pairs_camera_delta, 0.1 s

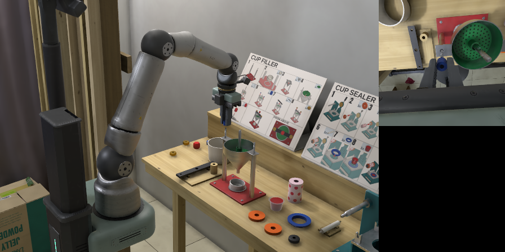R 135 -18 2036, 0 91 41, 61 33 -73, 17. Camera 1075, 0 -91 -41

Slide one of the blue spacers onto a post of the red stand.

position x=+1 y=+8 z=+4 grip=-16
